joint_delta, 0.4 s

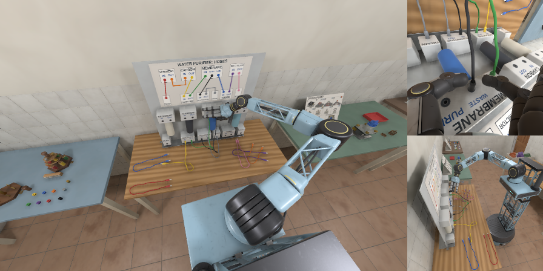R joints 74 85 83 106 -67 45 -62, 760 -128 1150, 39 52 -76, -1 83 56, 25, tips 0 -25 158, 30 125 157, 0 23 160, -30 125 157. Torso joints 743. Base. Head -16 50. Camera 16 182 1890, 62 -18 -77, -28 -96 0

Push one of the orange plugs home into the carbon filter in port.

R582488495534486506485499t500500500i500500500m500500500r500501499 T502 B500500500
